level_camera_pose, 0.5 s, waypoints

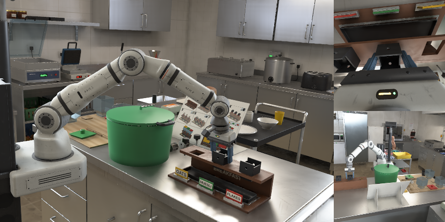R 252 510 1295, 15 98 15, -72 0 70, 68. Base. Camera 641, 1 25 97, 100 -5 0
R563628574515598515428500570068 B500500500

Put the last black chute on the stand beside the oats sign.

R560618573515598515428500570068
